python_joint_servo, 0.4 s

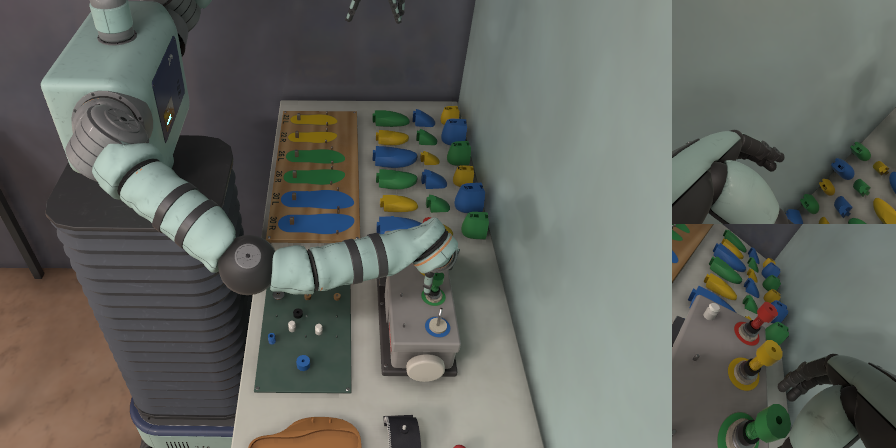R joints 54 45 -41 59 110 -73 -24, 597 -255 1015, 0 0 -100, 57 82 0, 66, tips 12 0 105, 20 78 105, 6 78 105. L joints 112 66 -75 106 118 -100 97, 472 143 1347, 0 0 -100, -100 0 0, 81, tips 13 10 103, 18 -89 104, 3 -90 105. Torso joints 380. Base. Camera 411 -997 1873, -1 72 -70, 100 1 0
right.servo_j([0.950, 0.785, -0.723, 1.036, 1.919, -1.276, -0.426])
right.gripper.move(0.066)
right.move_thumb(0.012, 0.000, 0.105)
right.move_index(0.020, 0.078, 0.105)
right.move_middle(0.006, 0.078, 0.105)
left.servo_j([1.950, 1.150, -1.313, 1.857, 2.056, -1.751, 1.701])
left.gripper.move(0.081)
left.move_thumb(0.013, 0.010, 0.103)
left.move_index(0.018, -0.089, 0.104)
left.move_middle(0.003, -0.090, 0.105)
torso.move(0.380)
base.move(0.000, 0.000, 0.000)

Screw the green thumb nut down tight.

right.servo_j([0.949, 0.787, -0.725, 1.039, 1.919, -1.277, -0.422])
right.gripper.move(0.064)
right.move_thumb(0.013, 0.002, 0.105)
right.move_index(0.020, 0.075, 0.105)
right.move_middle(0.006, 0.076, 0.105)
left.servo_j([1.950, 1.151, -1.313, 1.859, 2.057, -1.752, 1.702])
